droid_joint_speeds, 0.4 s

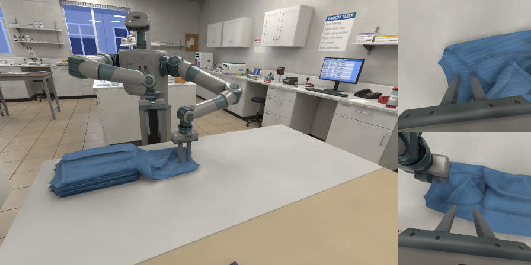R joints 92 -12 -99 93 -99 78 -109, 469 239 162, 14 10 -99, 58 -81 0, 50. L joints 51 66 -70 111 -106 81 79, 482 403 19, -5 -4 -100, 58 -81 0, 32. Torso joints 749. Base. Camera 1359 625 555, -91 -15 -38, -18 98 4

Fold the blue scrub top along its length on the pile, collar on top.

[0.00, 0.00, 0.00, 0.00, 0.00, 0.00, 0.00, 0.61, -0.01, -0.01, 0.00, -0.02, 0.00, -0.01, -0.01, 0.78, 0.000, 0.000, 0.000, 0.000]
